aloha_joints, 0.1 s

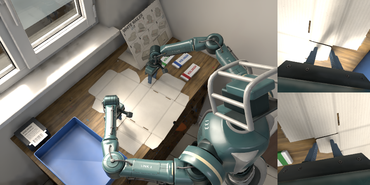R joints 103 26 -120 70 -66 69 -150, 568 -173 18, 0 8 -100, -11 99 8, 42. L joints 84 37 -87 84 88 -85 54, 530 174 19, 1 -8 -100, -12 99 -8, 41. Torso joints 266. Base. Camera 16 599 1185, 38 -45 -81, -76 -65 0
[1.459, 0.640, -1.512, 1.468, 1.528, -1.484, 0.941, 0.37, 1.793, 0.458, -2.099, 1.230, -1.155, 1.203, -2.615, 0.38, 0.266, 0.000, 0.000, 0.000]

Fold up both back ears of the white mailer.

[1.496, 0.633, -1.501, 1.475, 1.559, -1.503, 0.952, 0.36, 1.828, 0.457, -2.080, 1.242, -1.132, 1.231, -2.608, 0.37, 0.262, 0.000, 0.000, 0.000]
